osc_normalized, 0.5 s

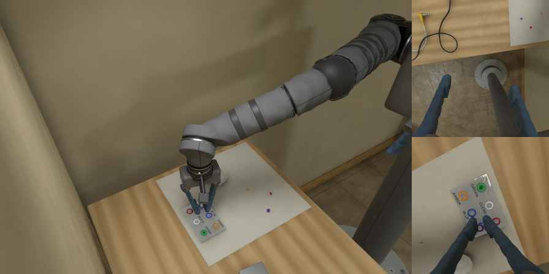R 679 -351 23, 0 0 -100, 89 -45 0, 12. L 413 31 272, 0 0 -100, -51 -86 0, 124. Camera 1032 70 778, -50 -56 -66, -74 68 -2

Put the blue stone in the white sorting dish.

[0.000, 0.000, 0.000, 0.000, 0.000, 0.000, 0.91, 0.000, 0.000, 0.000, 0.000, 0.000, 0.000, -1.00]
